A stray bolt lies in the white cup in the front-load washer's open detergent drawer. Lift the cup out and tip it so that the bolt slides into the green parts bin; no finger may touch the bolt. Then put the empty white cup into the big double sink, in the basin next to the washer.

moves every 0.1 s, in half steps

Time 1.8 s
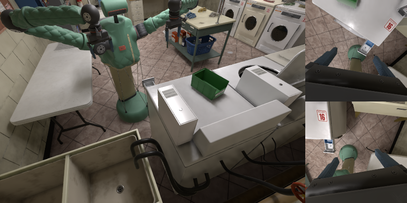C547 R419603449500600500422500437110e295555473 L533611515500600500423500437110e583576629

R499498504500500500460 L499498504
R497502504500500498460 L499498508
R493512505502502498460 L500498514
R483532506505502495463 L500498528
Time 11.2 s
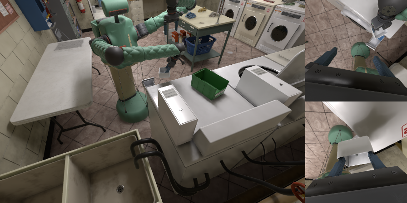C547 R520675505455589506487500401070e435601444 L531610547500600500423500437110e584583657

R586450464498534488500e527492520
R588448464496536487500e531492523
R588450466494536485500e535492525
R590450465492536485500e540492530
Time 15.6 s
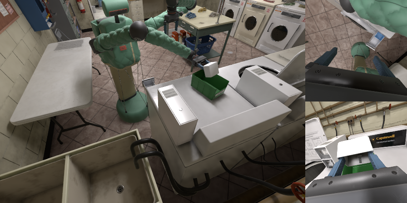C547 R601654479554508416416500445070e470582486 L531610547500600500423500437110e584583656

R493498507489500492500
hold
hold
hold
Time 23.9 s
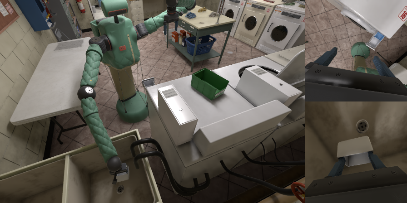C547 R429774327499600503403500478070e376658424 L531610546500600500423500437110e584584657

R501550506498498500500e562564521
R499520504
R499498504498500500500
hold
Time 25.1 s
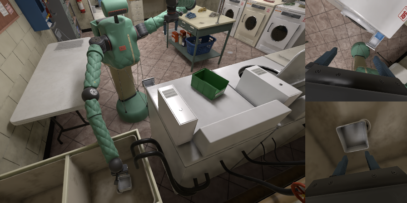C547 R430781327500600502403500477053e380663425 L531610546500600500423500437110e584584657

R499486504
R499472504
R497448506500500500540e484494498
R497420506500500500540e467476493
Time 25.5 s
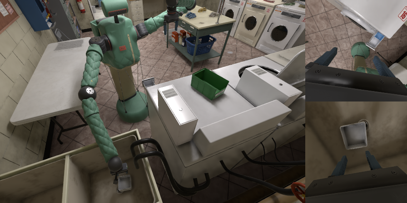C547 R430774327500600502403500477068e376659424 L531610546500600500423500437110e584584657

R495400507500500500540
R497388510500500500532
R496386514
R496388516
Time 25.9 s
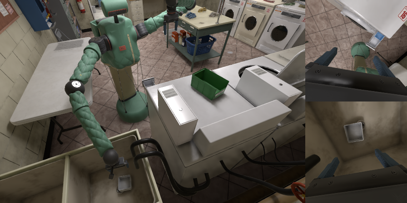C547 R429751329500600502403500477110e363644422 L531610547500600500423500437110e584584657

R496392516e468460499
R493390517e465464501
R491392519
R491388521
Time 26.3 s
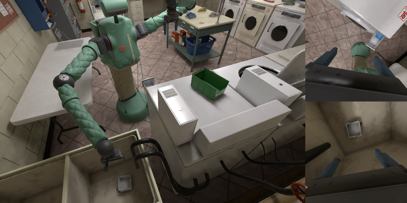C547 R428728332500600502403500477110e351631422 L531610546500600500423500437110e584584657

R493392523
R493390523
R493394521e487456506
R493400521
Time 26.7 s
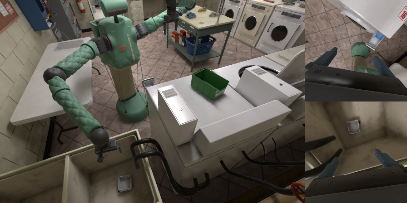C547 R426706336500600502403500477110e341620424 L531610546500600500423500437110e584584657

R495414518
R496440514
R499466508
R499484504
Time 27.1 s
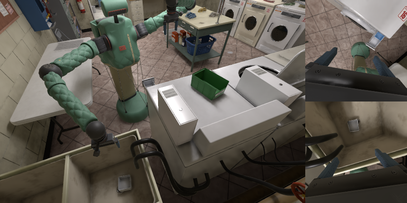C547 R425695338500600502403500477110e337615426 L531610546500600500423500437110e584584657

R499494504
hold
hold
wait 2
R501496504
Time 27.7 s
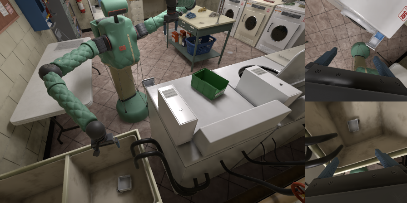C547 R425695338500600503403500477110e337615426 L531610546500600500423500437110e584584657

hold
hold
hold
hold
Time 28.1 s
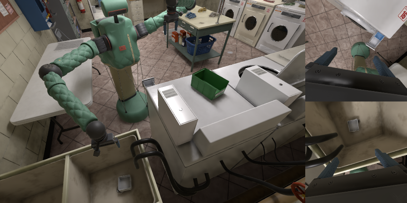C547 R425695338500600503403500477110e337615426 L531610546500600500423500437110e584584657

hold
hold
hold
hold
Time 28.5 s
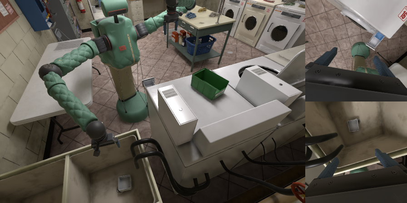C547 R425695339500600503403500477110e337615426 L531610546500600500423500437110e584584657

done
